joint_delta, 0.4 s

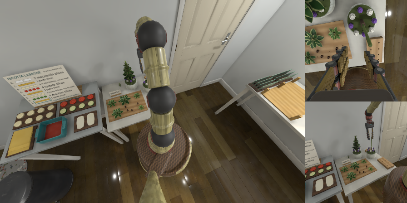R joints 46 24 19 76 -1 74 -1, 450 -432 319, -16 15 -98, -70 -71 1, 38. Torso joints 243. Base. Camera 13 128 959, 27 -43 -86, -84 -54 0

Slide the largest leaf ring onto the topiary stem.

R443446560602490401464553 B500500500
